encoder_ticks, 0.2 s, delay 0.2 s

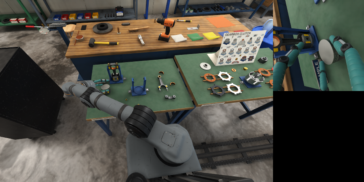R joints -53 0 94 26 -79 96 -56, 605 357 89, 51 -58 -64, -86 -30 -42, 82. Torso joints 839. Camera 9 159 860, 55 -7 -83, -12 -99 0
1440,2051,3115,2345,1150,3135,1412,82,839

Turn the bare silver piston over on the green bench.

1442,2051,3112,2354,1157,3128,1416,108,839
